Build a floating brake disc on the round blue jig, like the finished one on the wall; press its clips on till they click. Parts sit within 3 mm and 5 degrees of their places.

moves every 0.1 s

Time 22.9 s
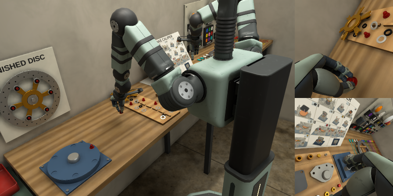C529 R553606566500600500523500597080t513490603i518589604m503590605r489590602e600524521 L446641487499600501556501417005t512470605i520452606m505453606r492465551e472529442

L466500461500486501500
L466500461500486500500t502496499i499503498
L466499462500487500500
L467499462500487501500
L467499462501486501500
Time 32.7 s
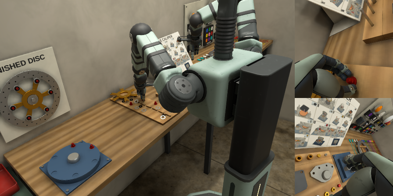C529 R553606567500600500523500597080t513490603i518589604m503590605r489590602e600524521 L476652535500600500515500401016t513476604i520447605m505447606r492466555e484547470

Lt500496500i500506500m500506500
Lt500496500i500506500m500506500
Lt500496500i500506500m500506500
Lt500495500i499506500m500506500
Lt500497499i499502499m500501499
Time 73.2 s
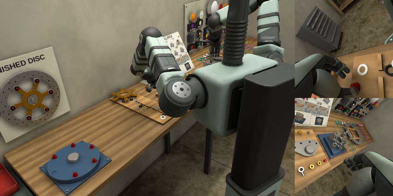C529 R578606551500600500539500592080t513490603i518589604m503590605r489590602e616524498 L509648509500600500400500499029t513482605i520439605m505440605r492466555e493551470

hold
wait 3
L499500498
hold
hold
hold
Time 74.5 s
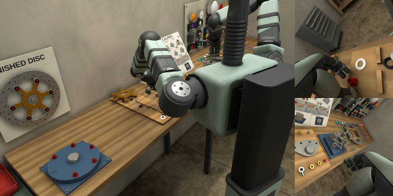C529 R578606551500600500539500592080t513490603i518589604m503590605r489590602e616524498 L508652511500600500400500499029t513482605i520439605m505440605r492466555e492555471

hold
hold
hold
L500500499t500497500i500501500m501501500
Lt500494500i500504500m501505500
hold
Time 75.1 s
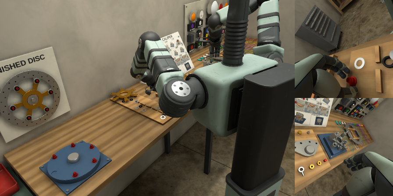C529 R578606551500600500539500592080t513490603i518589604m503590605r489590602e616524498 L508653511500600500400500499026t513480605i520440605m505441605r492466555e492556471

Lt500495500i500504500m500505500
Lt500496500i500504500m500505500
Lt500496500i500504500m500505500
Lt500496500i500504500m500505500
Lt500496500i500504500m500505500
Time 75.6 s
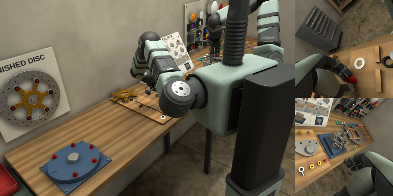C529 R578606551500600500539500592080t513490603i518589604m503590605r489590602e616524498 L508652511500600500400500499012t513473605i520447605m506449605r492466555e492556471

Lt500495500i500504500m500505500
Lt500495500i500504500m500505500
Lt500500499i500504501m499500500
Lt500497499i499500500m499502499
Lt500494498i499501499m500503498r500500499
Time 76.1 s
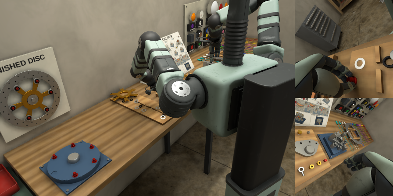C529 R578606551500600500539500592080t513490603i518589604m503590605r489590602e616524498 L508652511500600500400500499007t513471605i520450606m505453605r492466555e492556471

Lr500500498
L500499499i500502499m500502499
L500496498r500500498
L500491498r500500498
L500484498r500499498
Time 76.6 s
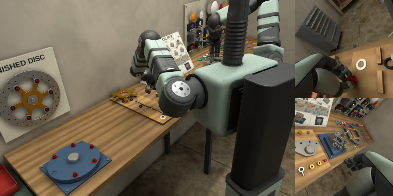C529 R578606551500600500539500592080t513490603i518589604m503590605r489590602e616524498 L508650511500600500400500499005t513469604i520450605m505454605r492466552e492554471

L498479497500499500500
L489479488501493500500
L479482478501487500500
L472489471501483500500
L469496468500482500500
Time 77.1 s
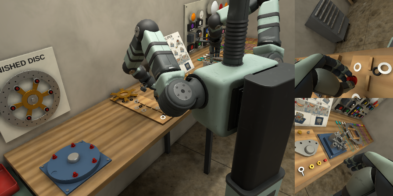C529 R578606551500600500539500592080t513490603i518589604m503590605r489590602e616524498 L498641501500600501402500478004t513469604i520450605m505454605r492465551e490543463

L468499467500482500500
L468499467501482500500
L469499467501482500500
L469499467500482500500
L469500467500482500500
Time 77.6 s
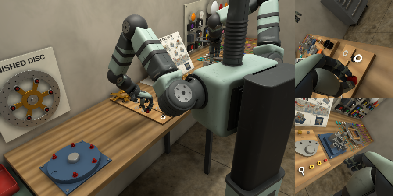C529 R578606551500600500539500592080t513490603i518589604m503590605r489590602e616524498 L480641484500600502416501446004t513469604i520450605m505454605r492465551e480536453

L469500467500482501500
L469499467500482501500
L469499468501482500500i499503499m500501500
L469500468501483500500
L469500467500482500500
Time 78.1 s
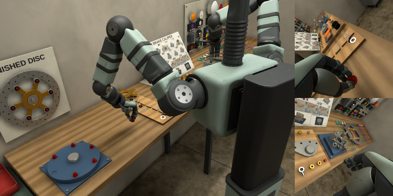C529 R578606550500600500539500592080t513490603i518589604m503590605r489590602e616524498 L462641467499600503439502421004t513469604i520450605m505454605r492465551e468534440

L469499467500482501500
L469499468501482501500
L469499468501482500500
L469499468500482500500
L469500468500482501500
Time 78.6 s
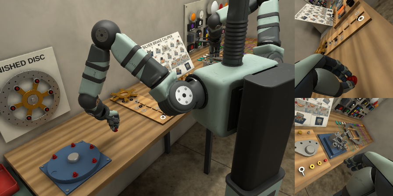C529 R578606550500600500539500592080t513490603i518589604m503590605r489590602e616524498 L443641449498600504470503405004t513469604i520450605m505454605r492465551e459534425

L469500468500482501500
L469499468501482500500
L469499468501482500500
L470499468500482501500
L470499468500482501500
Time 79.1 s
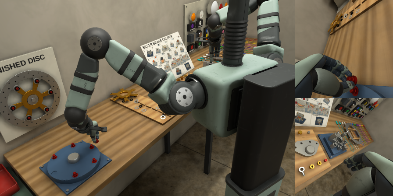C529 R577606550500600500539500592080t513490603i518589604m503590605r489590602e616524498 L425642432496600504505504400004t513469604i520450605m505454605r492465551e454537411

L469499469501482500500
L469499468501482500500
L469499468500482501500
L470499468500482501500
L470499468500482501500e493511491
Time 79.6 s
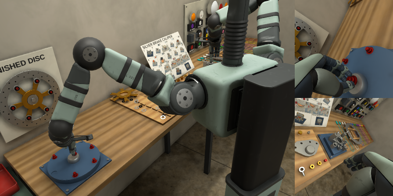C529 R577606550500600500539500592080t513490603i518589604m503590605r489590602e616524498 L407642415495600504539505408004t513469604i520450605m505454605r492465551e451541400

L470499468501482501500e492513495
L471502470501482500500
L474505472500484500500
L482509479500488501500
L490512488500493501500
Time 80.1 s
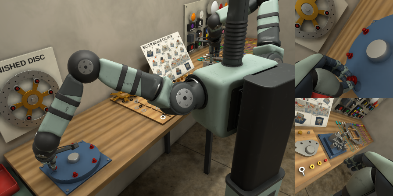C529 R577606550500600500539500592080t513490603i518589604m503590605r489590602e616524498 L392645401494600503563506422004t513469604i520450605m505454605r492465551e447547395

L496508495500497501500
hold
hold
L502499500500500500500
L502499500
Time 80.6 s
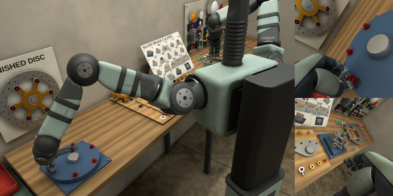C529 R578606550500600500540500592080t513490603i518589604m503590605r489590602e616525498 L392647400494600503564506424004t513469604i520450605m505454605r492465551e446549394

L504501499498500501500
L505503499497500502500
L504504499498500502500
L502504499
L502503499
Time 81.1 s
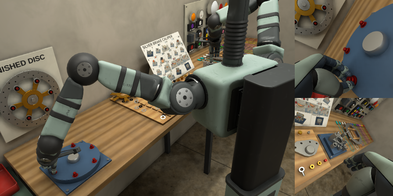C529 R578606550500600500539500592080t513490603i518589604m503590605r489590602e616524498 L393648400491600500564506423004t512469604i520450605m505454605r492465551e446549395

hold
L502500500
hold
hold
L501501500
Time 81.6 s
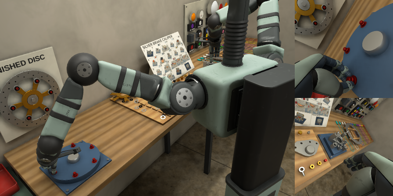C529 R578606550500600500539500592080t513490603i518589604m503590605r489590602e616525498 L392649400491600500564506423004t512469604i520450605m505454605r492465551e446550395

L501502499
L501502499
L501502499
hold
hold
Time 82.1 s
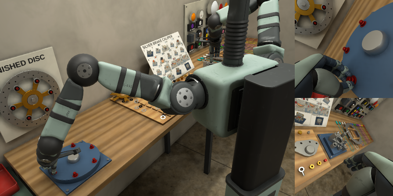C529 R578606550500600500540500592080t513490603i518589604m503590605r489590602e616524498 L392649400491600500564506423004t512469604i520450605m505454605r492465551e446550394

Lt500498500i500501500
L501501499t500501500i500501500
Li500499500m500499500
hold
Lt500501500i500498500m500498500
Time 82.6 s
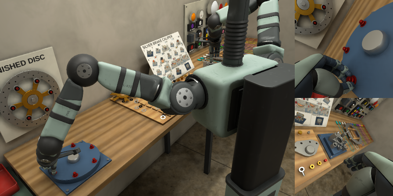C529 R577606550500600500539500592080t513490603i518589604m503590605r489590602e616525498 L392649400491600500564506423007t512471604i520448605m505454604r492465551e446550394

Lt500501500i500498500m500497501
Lt500505500i500495500m500493501
Lt501511500i500490500m500487501r500500502
Lt501516500i500489500m500487500r500501503
Lt501520499i500488500m500487500r500501503
Lt501522498i500489500m500489500r500500502
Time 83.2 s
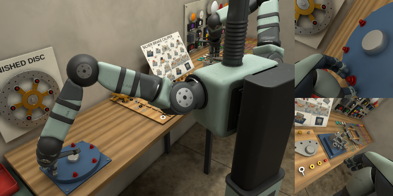C529 R578606550500600500539500592080t513490603i518589604m503590605r489590602e616524498 L392649400492600500564506423032t513483604i520436605m505439605r492466554e446550394

Lt501523498i500489500m500489500
Lt501521497i500489500m500489500r500500501
Lt501518498i500490500m500490500
Lt500503501i500495500
Lt499493503i500499500
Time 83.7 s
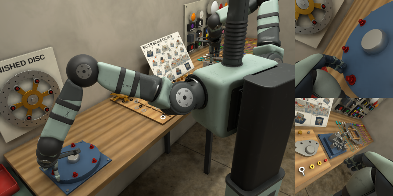C529 R577606550500600500539500592080t513490603i518589604m503590605r489590602e616524498 L392650400492600500564505423076t514511602i520421605m505423605r492466555e445550394

L501494501t499489503
L502485502i500501500
L506482511
L511485527
L514491539499500499500
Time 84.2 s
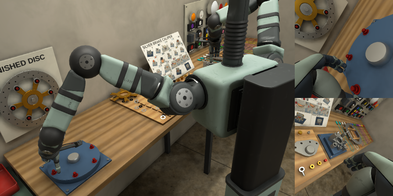C529 R578606550500600500540500592080t513490603i518589604m503590605r489590602e616525498 L394644406491600500564506423065t513500605i520422605m505422605r492466555e448544400

L517496546
L518499548500500499500
L518500548500500499500
L518499547500501499500
L518499547500501499500
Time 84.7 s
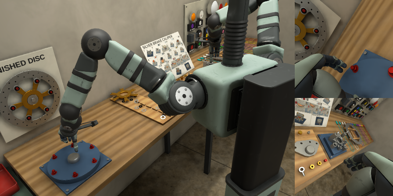C529 R577606550500600500539500592080t513490603i518589604m503590605r489590602e616524498 L404643432493600499564504423065t513500605i520422605m505422605r492466555e454538416

L518499548500500499500
L518499548500500499500
L518499548500500499500
L518499548500500499500
L518499547500500499500
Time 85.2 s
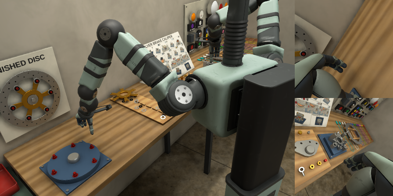C529 R578606551500600500539500592080t513490603i518589604m503590605r489590602e616524498 L414643459496600499564502423065t513500605i520422605m505422605r492466555e463535434

L518499547
L517499547500501499500
L517500547
L517500548500500499500
L517499548500500499500
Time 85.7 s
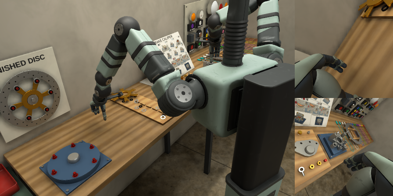C529 R578606551500600500539500592080t513490603i518589604m503590605r489590602e616524498 L425643485498600499564500423065t513500605i520422605m505422605r492466555e475537450

L517499547
L517499547500500499500
L517499548
L516499548
L517500547500500499500
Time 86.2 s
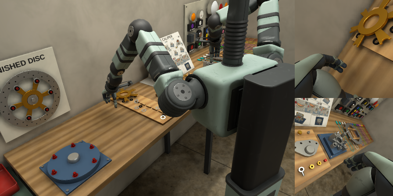C529 R578606551500600500539500592080t513490603i518589604m503590605r489590602e616524498 L434643510499600498564499423065t513500605i520422605m505422605r492466555e485542461

L517500547
L516500547500501499500
L516500547
L516500545
L516501542500500499500
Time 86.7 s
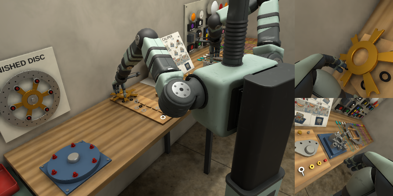C529 R578606551500600500539500592080t513490603i518589604m503590605r489590602e616524498 L445643539501600497563497422065t513500605i520422605m505422605r492466555e490553470

L512504533
L508508522
L504508511501500500500
hold
hold
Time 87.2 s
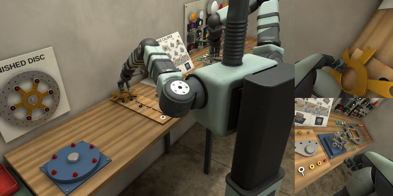C529 R578606551500600500539500592080t513490603i518589604m503590605r489590602e616524498 L450646550502600497563496423065t513500605i520422605m505422605r492466555e491563474

hold
hold
Li497500501m498492500
Li498489498m498488499
Li500488497m499488499
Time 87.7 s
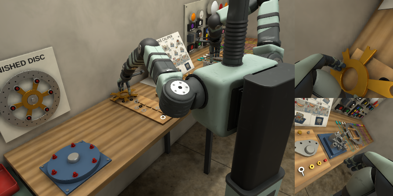C529 R578606551500600500539500592080t513490603i518589604m503590605r489590602e616524498 L449646550502600498563497423072t513500605i518416605m503414605r492466555e491563474

Li502488497m500488498
Li502489496m500488497
Li501489495m500488496
Lm500489496
Li500492496
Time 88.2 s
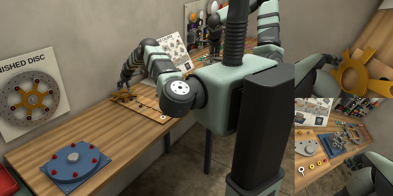C529 R578606551500600500539500592080t513490603i518589604m503590605r489590602e616524498 L449646550502600498563497423080t513500605i520400599m503396601r492466555e491563474

Li501492495m500495499
Li501493495m500496499
Li501495496m500496499
Li501494495m500496499
L500500499i501493494m500496499
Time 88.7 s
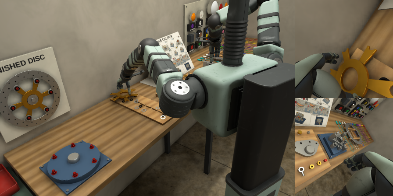C529 R578606551500600500539500592080t513490603i518589604m503590605r489590602e616524498 L449646550502600498563497423080t513500605i521390592m503389599r492466555e491563474

L500505498i500493494m500496499
L500510497i500493494m500497499
L500511497m500498499
L500509498
Li500498498
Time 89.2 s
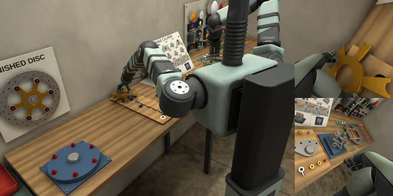C529 R578606551500600500539500592080t513490603i518589604m503590605r489590602e616524498 L449651550502600497563497423080t513500605i522382585m503385597r492466555e490566474

hold
L500499498
hold
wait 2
Lt502482500m500510506
Lm500512506
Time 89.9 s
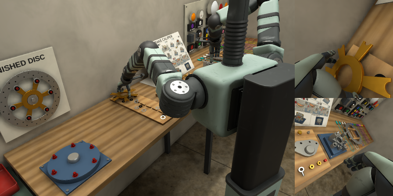C529 R578606551500600500539500592080t513490603i518589604m503590605r489590602e616524498 L449651549502600498563497423080t514493605i522380583m503390600r492466555e490566474

Lm499512506
Lt501490499m499512505
Lt502485499m499512505
Lt503482499
Lt503484500
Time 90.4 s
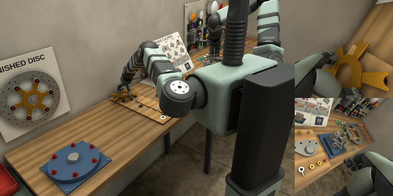C529 R578606551500600500539500592080t513490603i518589604m503590605r489590602e616524498 L449651549502600498563497423080t517489606i522380583m501391600r492466555e490566474

hold
Lt501483499
Lt500481499
hold
hold
L500492499
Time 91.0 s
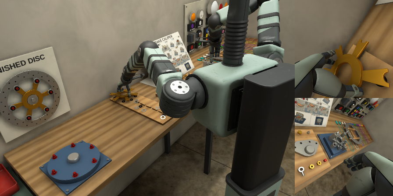C529 R578606551500600500539500592080t513490603i518589604m503590605r489590602e616524498 L449651549502600497563496423080t519487607i522380583m500390600r492466555e490566474

L499484496
L496479485
L493480471
L491486461
L489494456
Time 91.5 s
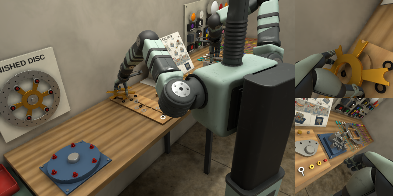C529 R578606551500600500539500592080t513490603i518589604m503590605r489590602e616524498 L446643539502600498563497423080t520486607i522380583m500389599r492466555e490553469

L489499456
L489499456
L490499456
L490498455500501500500
L490498455
